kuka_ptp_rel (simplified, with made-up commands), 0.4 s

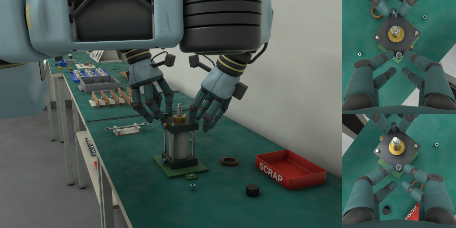R joints 94 36 -100 92 118 -77 12, 447 -70 122, -27 33 -91, 78 62 0, 15, tips 18 -16 131, 19 15 130, -19 12 129, -19 -12 129. L joints 113 33 -114 130 -99 55 -42, 371 13 123, 23 -28 -93, -79 -62 -1, 16, tips 19 16 130, 19 -17 131, -19 -13 129, -19 13 129. Torso joints 658. Base. Camera 120 -714 359, 35 89 -29, 93 -36 -1

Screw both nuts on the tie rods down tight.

R: PTP_REL {A1 -0.06, A2 -19.29, A3 -0.98, A4 -18.98, A5 -4.29, A6 -18.31, A7 -44.44}
R: GRIP(7.8)
R: SET_thumb({thumb_x 0.0, thumb_y 3.7, thumb_z 1.0})
R: SET_index({index_x 0.0, index_y -3.6, index_z 1.0})
R: SET_middle({middle_x 0.0, middle_y -2.5, middle_z 1.3})
R: SET_ring({ring_x 0.0, ring_y 3.0, ring_z 1.2})
L: PTP_REL {A1 -0.49, A2 -18.51, A3 4.30, A4 -9.41, A5 5.55, A6 18.49, A7 53.17}
L: GRIP(9.5)
L: SET_thumb({thumb_x 0.0, thumb_y -2.8, thumb_z 1.0})
L: SET_index({index_x 0.0, index_y 4.1, index_z 1.0})
L: SET_middle({middle_x 0.0, middle_y 3.1, middle_z 1.1})
L: SET_ring({ring_x 0.0, ring_y -3.4, ring_z 1.1})
